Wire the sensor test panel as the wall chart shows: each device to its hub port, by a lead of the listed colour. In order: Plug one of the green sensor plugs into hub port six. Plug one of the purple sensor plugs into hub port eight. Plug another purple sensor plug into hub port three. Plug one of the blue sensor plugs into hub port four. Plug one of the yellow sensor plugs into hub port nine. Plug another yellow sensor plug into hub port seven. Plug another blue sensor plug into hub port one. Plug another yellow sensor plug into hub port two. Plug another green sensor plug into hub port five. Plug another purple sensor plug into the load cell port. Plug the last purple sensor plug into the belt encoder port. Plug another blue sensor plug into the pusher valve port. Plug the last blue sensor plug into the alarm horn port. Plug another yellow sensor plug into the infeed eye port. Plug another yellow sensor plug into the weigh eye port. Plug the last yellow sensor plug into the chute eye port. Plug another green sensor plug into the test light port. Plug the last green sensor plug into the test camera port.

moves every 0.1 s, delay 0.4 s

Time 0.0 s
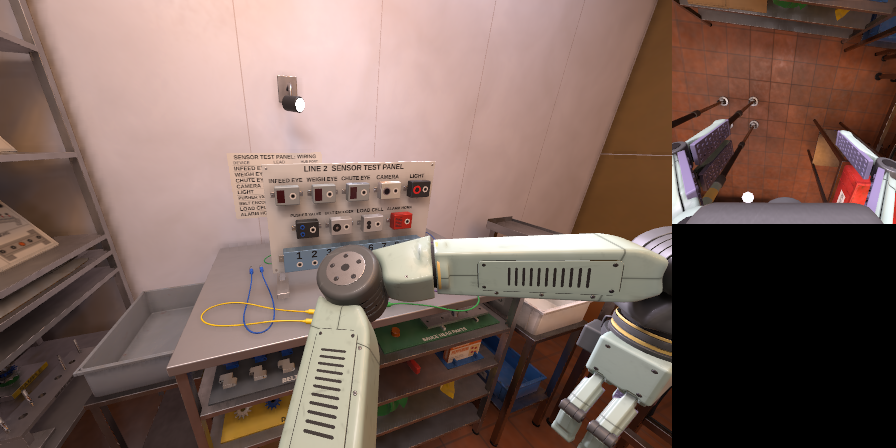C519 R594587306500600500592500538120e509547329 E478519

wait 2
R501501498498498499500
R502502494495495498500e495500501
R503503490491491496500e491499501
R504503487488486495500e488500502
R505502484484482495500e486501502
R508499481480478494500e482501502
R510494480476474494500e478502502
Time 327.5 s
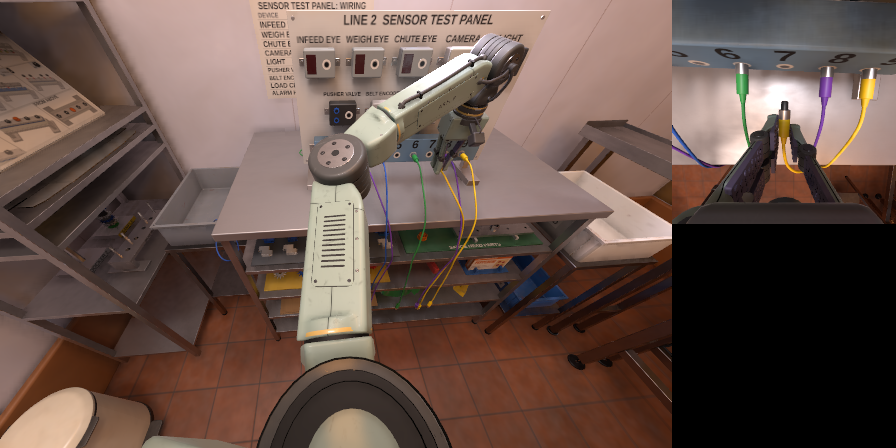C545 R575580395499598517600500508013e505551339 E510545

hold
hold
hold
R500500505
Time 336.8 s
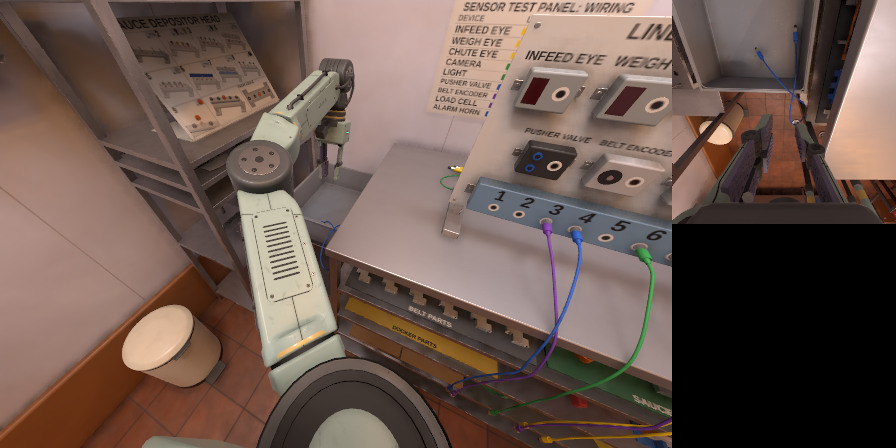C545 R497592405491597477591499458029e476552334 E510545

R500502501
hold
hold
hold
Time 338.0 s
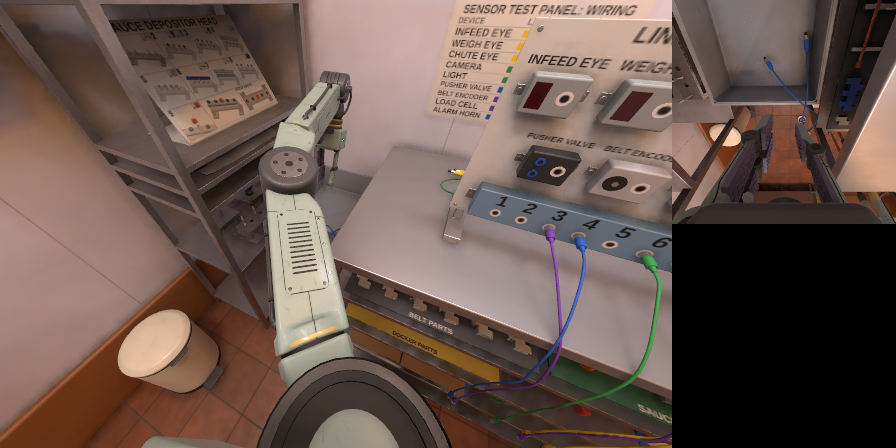C544 R494598409488596476589500455029e482555335 E510545

B543502498
B529501499
B513501499
hold
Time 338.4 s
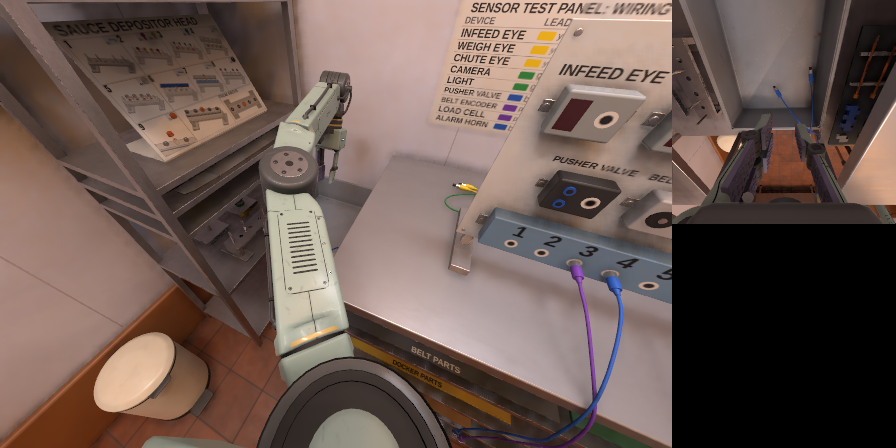C545 R494599409488596475589500455029e482555334 E510545

hold
hold
hold
hold
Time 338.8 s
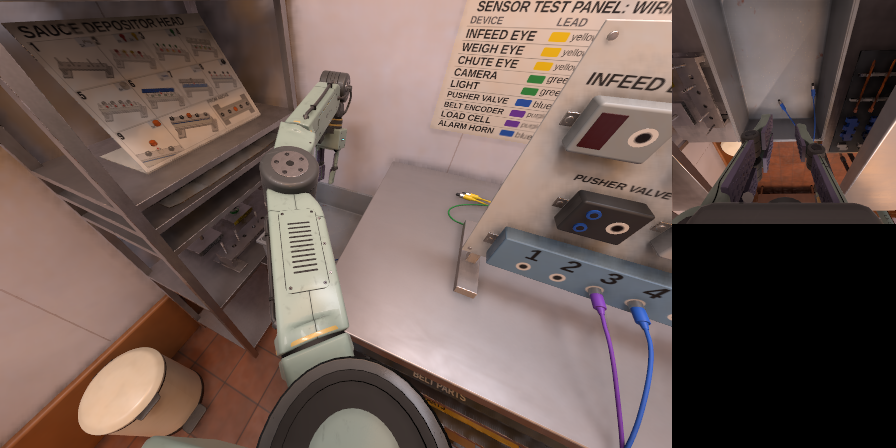C545 R494599409488596475589500455029e482555337 E510545

hold
R498510495500496501511
R495522490500492503500
R491538483500486505500e467506490
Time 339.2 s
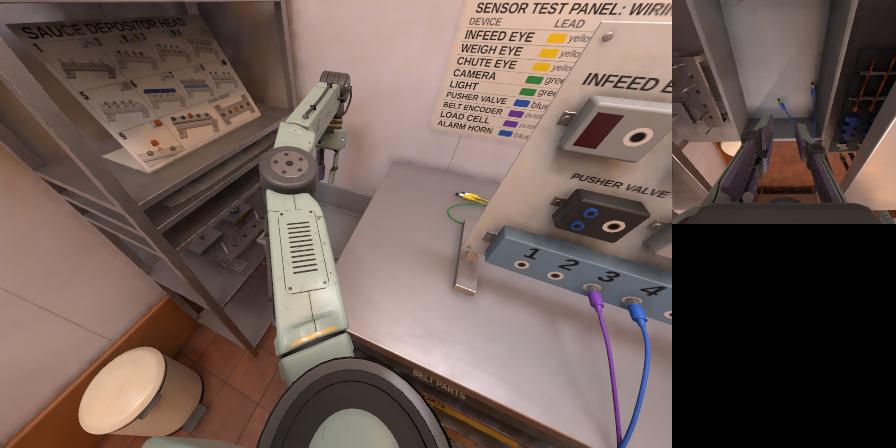C545 R494599409488596475589500455029e482555337 E510545

R489548478501482507500e464507488
R487556475501480508500e465512488
R488557475501480508500e470519490
R488556475501479508500e475519491
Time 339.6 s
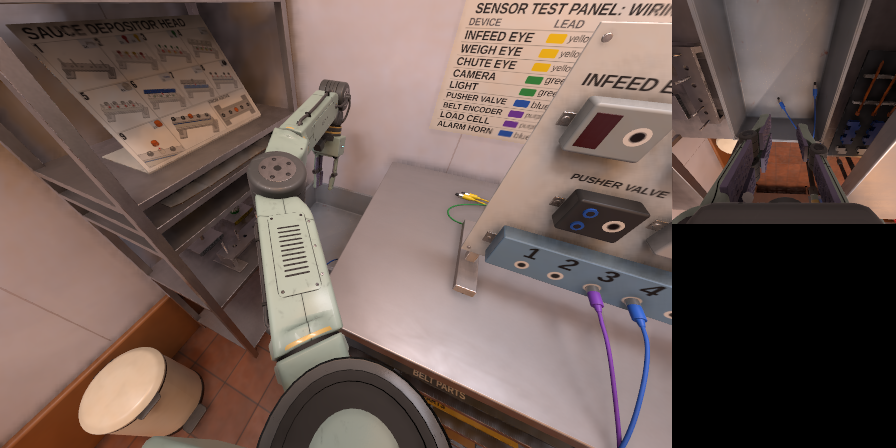C545 R493607405486596474594504465039e474557335 E510545

R488553476501480508500
R491540483501486506500
R496526492500493503500
R499514497
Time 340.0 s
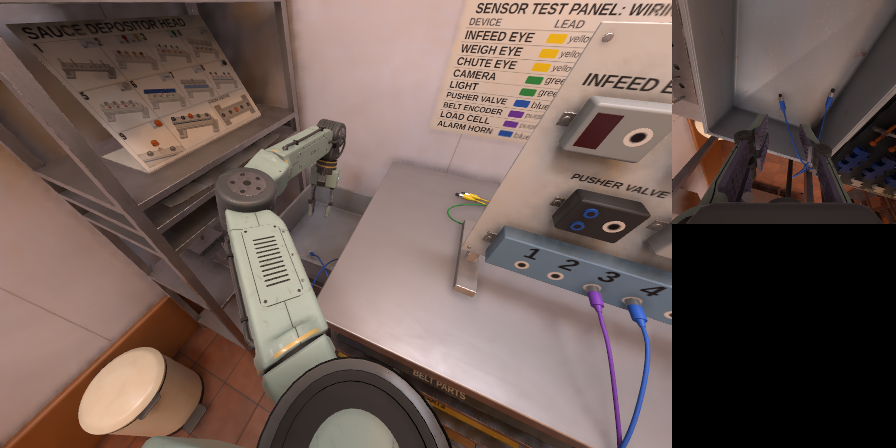C545 R487630395482594471598516494040e461564330 E510545

R500507499
hold
R500500500
hold
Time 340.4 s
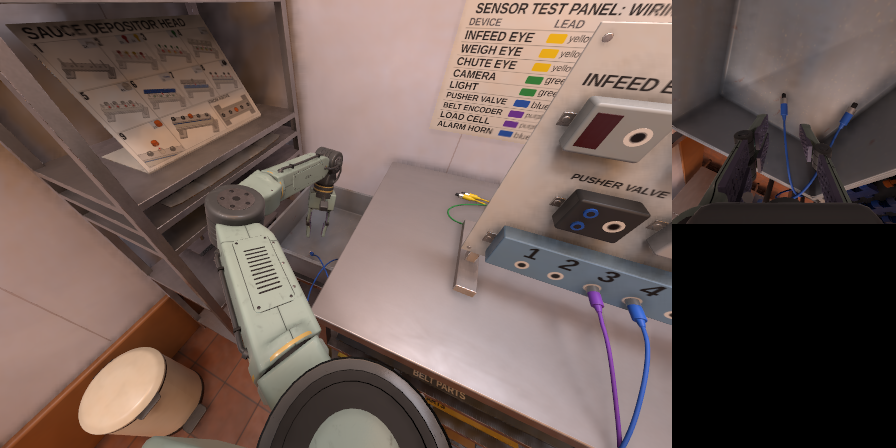C545 R485642390481593469597522507040e458569329 E510545

hold
R498505499499498499489
R496512497497497498500
R493522494494495497500
R492529493493494496500e502519502
R492530491494495497500
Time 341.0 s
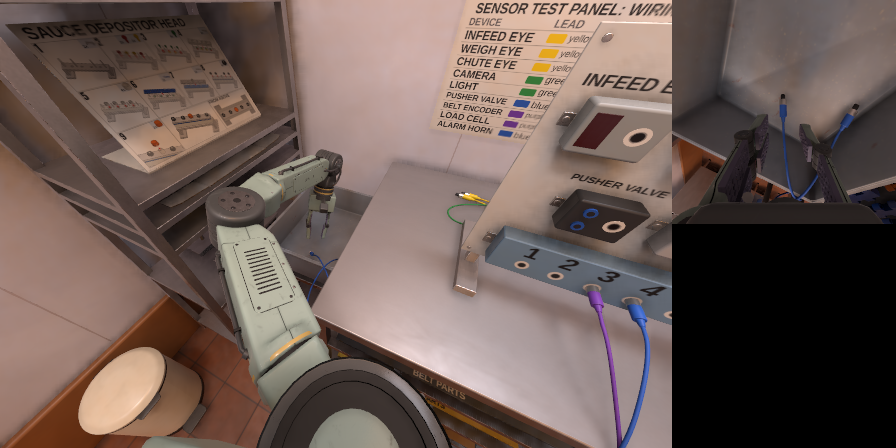C545 R485644390481593469597522507039e458570329 E510545

R494527491496497498500
R496523490
R497520491
R498515493500500500500
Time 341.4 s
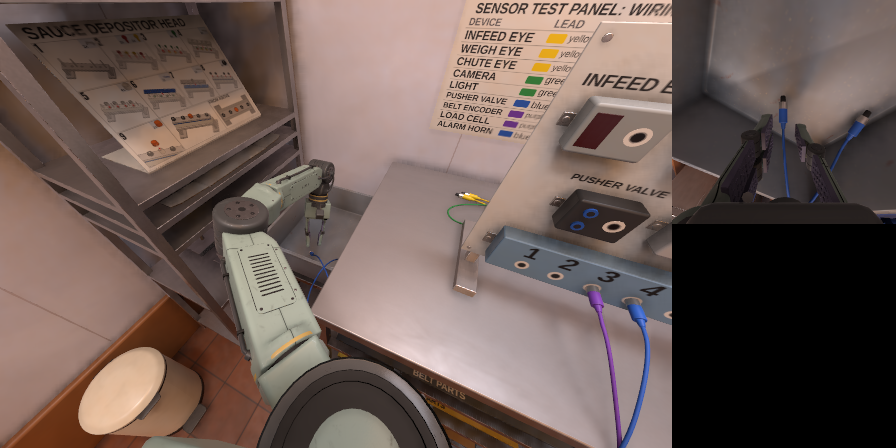C545 R482653388488591461598518512029e458576329 E510545

R499509496
R499505498
hold
R500501500
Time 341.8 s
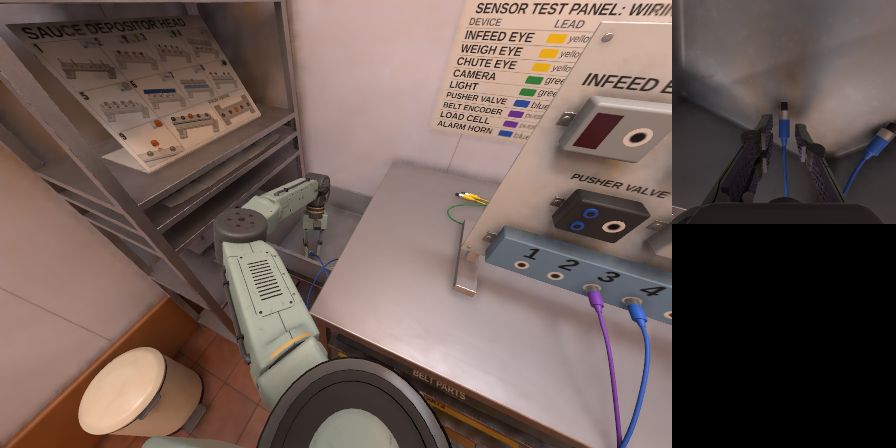C545 R481662384490590458598517514029e456582328 E510545

hold
hold
R500498500
R501497499499499500471
